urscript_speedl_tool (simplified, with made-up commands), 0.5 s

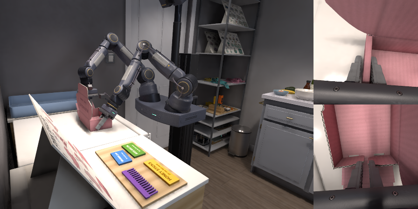R -406 360 1126, 6 100 -5, -81 2 -59, 11. L -299 398 940, -52 76 -39, -60 0 80, 16. Base. Camera 1271, 1 27 96, 100 -5 0

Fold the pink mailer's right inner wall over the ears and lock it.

right: speedl(in_tool([-0.099, 0.012, -0.119, -0.18, 0.25, 0.21]), a=5)
right: rq_move(138)
left: speedl(in_tool([-0.001, 0.000, 0.003, 0.00, -0.01, 0.00]), a=5)
left: rq_move(236)
set_base([0.000, 0.000, 0.000])
